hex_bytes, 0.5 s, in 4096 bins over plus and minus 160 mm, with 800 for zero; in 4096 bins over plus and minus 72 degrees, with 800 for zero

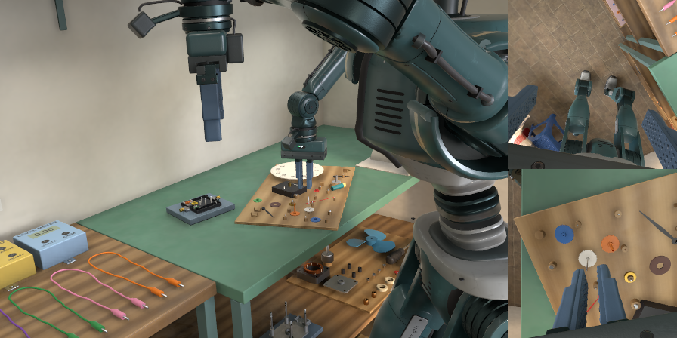R 107 477 1274, 0 100 0, -96 0 30, 12. L -62 161 694, 0 100 0, -3 0 100, 110. Base. Camera 571, -2 32 95, 100 5 0

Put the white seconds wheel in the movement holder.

7F679D8D78067F87D5E3A800800800800800800000800800800
